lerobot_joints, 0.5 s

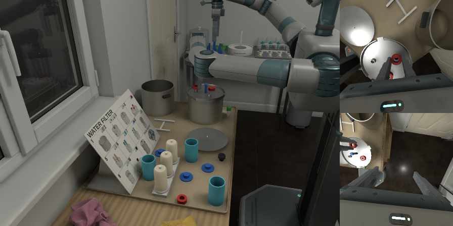R joints 130 65 -108 98 -71 106 -147, 525 -471 404, 0 0 -100, 0 -100 0, 128. L joints 90 -8 -86 72 -92 93 -41, 590 -178 195, 0 0 -100, 86 -51 0, 36. Torso joints 703. Base. Camera 362 1202 790, 24 -84 -48, -97 -25 -3
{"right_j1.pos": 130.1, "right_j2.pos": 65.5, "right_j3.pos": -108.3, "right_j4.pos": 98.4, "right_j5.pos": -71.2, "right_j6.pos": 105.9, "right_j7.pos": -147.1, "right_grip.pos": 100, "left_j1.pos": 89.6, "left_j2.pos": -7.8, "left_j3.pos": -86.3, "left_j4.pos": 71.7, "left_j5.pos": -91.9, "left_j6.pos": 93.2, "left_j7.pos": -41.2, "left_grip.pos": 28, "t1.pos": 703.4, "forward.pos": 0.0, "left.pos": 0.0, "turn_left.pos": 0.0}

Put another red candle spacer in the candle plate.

{"right_j1.pos": 130.2, "right_j2.pos": 65.5, "right_j3.pos": -108.3, "right_j4.pos": 98.4, "right_j5.pos": -71.2, "right_j6.pos": 105.9, "right_j7.pos": -147.1, "right_grip.pos": 100, "left_j1.pos": 88.7, "left_j2.pos": -7.7, "left_j3.pos": -87.0, "left_j4.pos": 71.7, "left_j5.pos": -92.6, "left_j6.pos": 92.4, "left_j7.pos": -41.3, "left_grip.pos": 22, "t1.pos": 703.4, "forward.pos": 0.0, "left.pos": 0.0, "turn_left.pos": 0.0}
